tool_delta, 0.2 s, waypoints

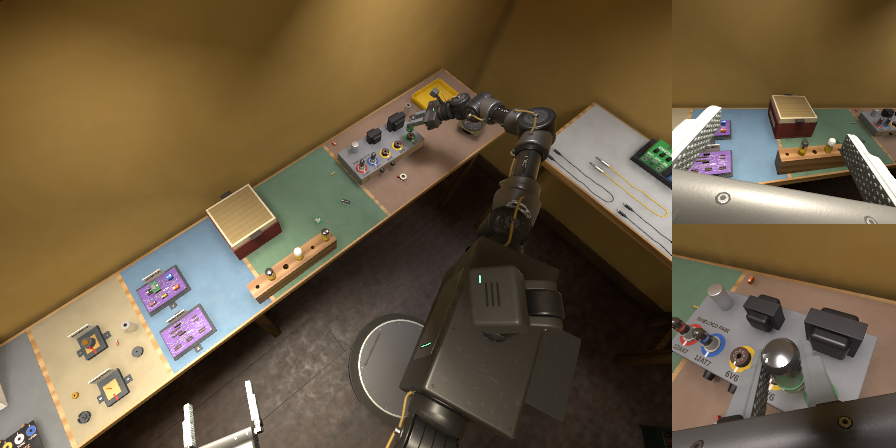R 314 1087 972, -73 63 25, 32 0 95, 27. L -228 767 -27, -34 25 91, 94 3 34, 110. Base. Camera 1279, 0 91 42, 100 -1 0

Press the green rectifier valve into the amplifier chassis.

R473526510498500502474 L500500500
